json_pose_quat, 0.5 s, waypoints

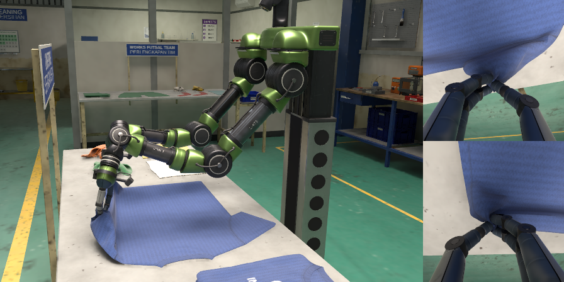R 722 -124 867, 17 6 -98, -25 97 2, 0, tips 0 -9 145, 12 4 146, -12 3 147. L 724 297 910, 20 -4 -98, 21 98 0, 0, tips 0 5 145, 12 -9 145, -12 -7 148. Base. Camera 609 1565 1441, -19 -95 -23, -98 19 1
{"right": {"position": [0.722, -0.124, 0.867], "rotation": [0.086, -0.127, 0.988, 0.019], "gripper": 0.000, "thumb": [0.000, -0.009, 0.145], "index": [0.012, 0.004, 0.146], "middle": [-0.012, 0.003, 0.147]}, "left": {"position": [0.724, 0.297, 0.910], "rotation": [0.104, 0.104, 0.989, -0.009], "gripper": 0.000, "thumb": [0.000, 0.005, 0.145], "index": [0.012, -0.009, 0.145], "middle": [-0.012, -0.007, 0.148]}, "base": [0.000, 0.000, 0.000]}

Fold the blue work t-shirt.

{"right": {"position": [0.689, -0.128, 0.884], "rotation": [0.088, -0.125, 0.988, 0.018], "thumb": [0.000, 0.018, 0.130], "index": [0.012, -0.016, 0.136], "middle": [-0.012, -0.018, 0.135]}, "left": {"position": [0.662, 0.287, 0.940], "rotation": [0.121, 0.044, 0.992, 0.002], "thumb": [0.000, -0.020, 0.130], "index": [0.012, 0.006, 0.138], "middle": [-0.012, 0.015, 0.136]}, "base": [0.001, -0.001, 0.000]}
